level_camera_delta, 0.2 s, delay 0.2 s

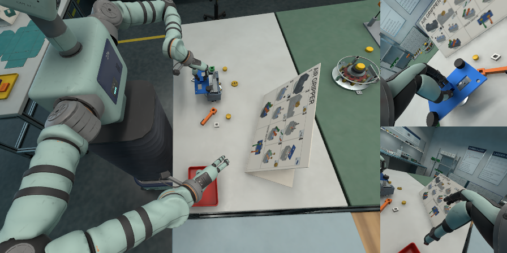R -5 628 173, 13 85 51, 87 -34 35, 81, tips 13 -10 103, 18 89 104, 3 90 105. L -28 698 608, 1 100 0, -100 1 -3, 13, tips 12 -26 104, 17 -51 105, 3 -52 105. Base. Camera 1714, -10 88 46, 99 12 0

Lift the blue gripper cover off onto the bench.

R500500499 L439540454500500500487t502485495i500510496m500504498 B500500500
